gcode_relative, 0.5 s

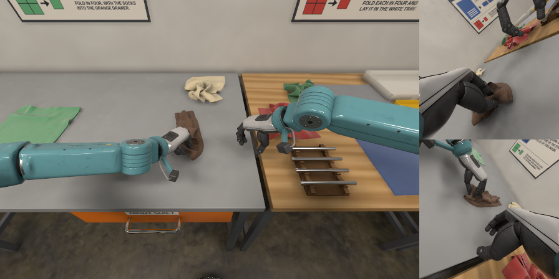R 510 -124 893, 0 0 -100, 71 71 0, 40, tips 15 19 124, 21 74 125, 4 74 125. L 543 79 840, 31 -16 -94, -84 43 -34, 2, tips 15 -35 125, 21 -52 126, 6 -53 126. Base. Head 0 49. Camera 163 0 1317, 66 0 -75, 0 -100 0

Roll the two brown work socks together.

T1 G91 G1 X2.5 Y6.8 Z3.3 A3.5 B-3.0 C4.7 S25.3
T1 M100 (thumb) 0.0 6.7 0.2
T1 M100 (index) 0.0 -8.7 0.0
T1 M100 (middle) 0.0 -8.8 0.3
T2 G91 G1 X-17.7 Y-2.7 Z10.6 A1.5 B3.4 C4.6 S0.0
